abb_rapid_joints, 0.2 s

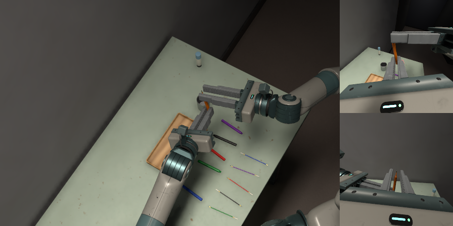R joints 95 -7 -58 106 -143 72 -110, 529 323 322, 57 81 -17, 77 -59 -24, 26. L joints 27 99 8 130 -67 45 26, 498 327 251, 72 -56 -42, -48 -83 29, 9. Torso joints 454. Camera -234 492 1871, 43 -3 -90, -26 -96 -9
T_ROB_R: MoveAbsJ [94.8,-6.8,-58.3,106.1,-143.3,71.6,-110.1], vmax, fine, tool0;
T_ROB_R: g_MoveTo 25.9;
T_ROB_L: MoveAbsJ [27.2,99.1,7.6,129.6,-67.0,45.4,25.9], vmax, fine, tool0;
T_ROB_L: g_MoveTo 8.9;
Set_torso [453.9];

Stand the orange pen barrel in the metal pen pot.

T_ROB_R: MoveAbsJ [99.0,-7.1,-56.8,99.9,-127.3,73.7,-116.9], vmax, fine, tool0;
T_ROB_L: MoveAbsJ [27.2,99.1,7.7,129.6,-66.9,45.4,25.8], vmax, fine, tool0;
T_ROB_L: g_MoveTo 0.0;
